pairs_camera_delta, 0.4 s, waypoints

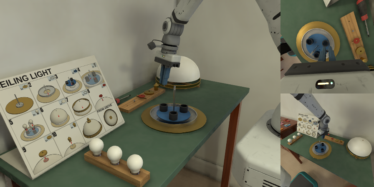R 98 -52 1078, -15 95 28, -55 -32 78, 8. Base. Camera 497, -1 -93 -37

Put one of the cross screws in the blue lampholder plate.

position x=+59 y=+4 z=-15 rotation rx=-0.2 ry=+0.4 rz=-0.3 grip=-2 | base forward=-1 left=+0 turn_left=+0.0
